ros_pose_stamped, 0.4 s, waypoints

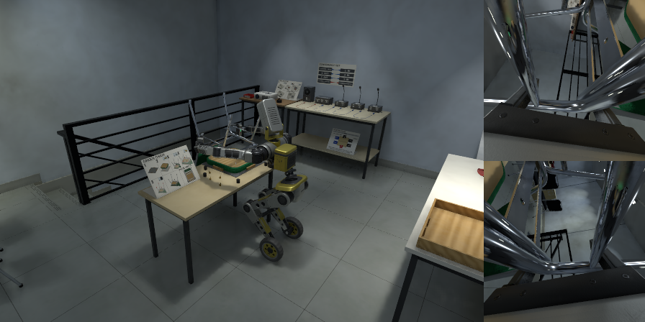R 712 -282 852, 64 77 4, -7 1 100, 95. L 728 79 852, 56 -83 4, 8 0 -100, 95. Base. Camera -1027 1851 1720, 55 -74 -40, -80 -60 0
right_pose: {position: {x: 0.7118, y: -0.2819, z: 0.8523}, orientation: {x: 0.213, y: 0.661, z: 0.669, w: 0.266}}
right_gripper: {position: 0.0945}
left_pose: {position: {x: 0.7284, y: 0.0787, z: 0.8519}, orientation: {x: -0.181, y: 0.668, z: -0.683, w: 0.233}}
left_gripper: {position: 0.0946}
base: {forward: 0.0000, left: 0.0000, turn_left: 0.000}

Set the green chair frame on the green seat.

right_pose: {position: {x: 0.7093, y: -0.2854, z: 0.8455}, orientation: {x: 0.216, y: 0.658, z: 0.671, w: 0.264}}
right_gripper: {position: 0.0843}
left_pose: {position: {x: 0.7276, y: 0.0829, z: 0.8454}, orientation: {x: -0.184, y: 0.665, z: -0.685, w: 0.231}}
left_gripper: {position: 0.0843}
